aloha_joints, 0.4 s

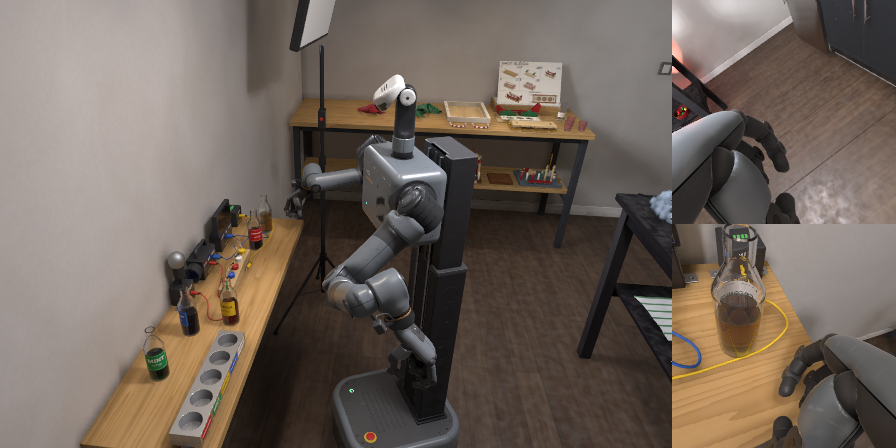R joints -49 41 24 122 38 -61 72, 280 -554 68, 16 35 -92, 34 -90 -29, 9, tips 17 29 108, 26 64 109, 6 44 75, -13 41 67. L joints 47 0 74 114 -70 -104 61, 258 581 250, 26 3 -96, 85 -49 22, 10, tips 17 -28 108, 26 -65 109, 6 -44 75, -13 -41 67. Torso joints 716. Base. Camera 630 1294 1084, -24 -84 -49, -96 28 1
[0.820, 0.007, 1.291, 1.993, -1.225, -1.823, 1.062, 0.10, 0.017, -0.028, 0.108, 0.026, -0.065, 0.109, 0.006, -0.044, 0.075, -0.013, -0.041, 0.067, -0.849, 0.723, 0.423, 2.128, 0.664, -1.072, 1.265, 0.09, 0.017, 0.029, 0.108, 0.026, 0.064, 0.109, 0.006, 0.044, 0.075, -0.013, 0.041, 0.067, 0.716, 0.000, 0.000, 0.000]

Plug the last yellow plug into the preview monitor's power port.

[0.820, 0.007, 1.291, 1.994, -1.225, -1.823, 1.061, 0.10, 0.017, -0.028, 0.108, 0.026, -0.065, 0.109, 0.006, -0.044, 0.074, -0.013, -0.041, 0.067, -0.707, 0.697, 0.148, 2.169, 0.202, -1.136, 1.424, 0.10, 0.017, 0.028, 0.107, 0.025, 0.064, 0.109, 0.006, 0.045, 0.076, -0.013, 0.041, 0.066, 0.716, 0.000, 0.000, 0.000]
